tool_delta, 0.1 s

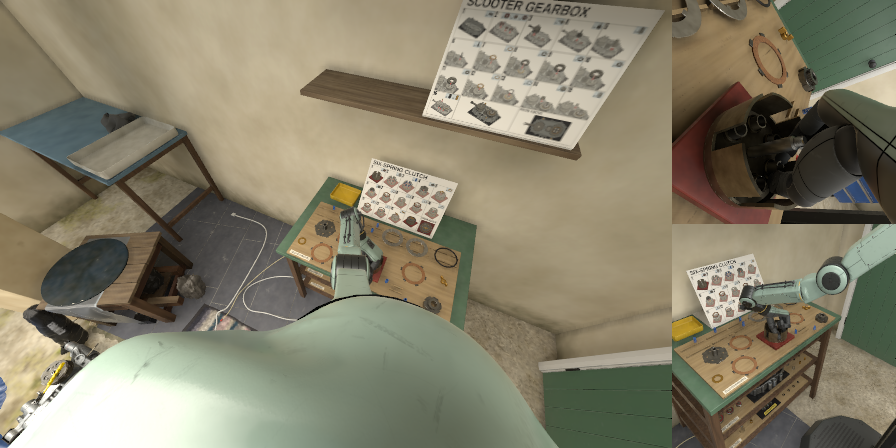R 146 931 434, -15 93 -34, 89 -3 -45, 4, tips 19 39 149, 21 70 150, 8 53 79, -13 50 70. Base. Camera 986, 0 81 59, 100 0 0

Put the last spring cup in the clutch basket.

R499500501500499500499t500499500i499500500m500500500r500500500 B500500500
